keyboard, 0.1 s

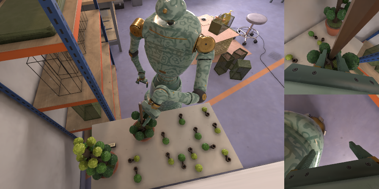R -61 1374 1057, 1 100 -1, -87 1 50, 110. L -40 788 332, -53 70 -48, -66 1 75, 32. Base. Camera 1715, -4 83 55, 100 5 0

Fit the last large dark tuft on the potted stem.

L> s1 z3
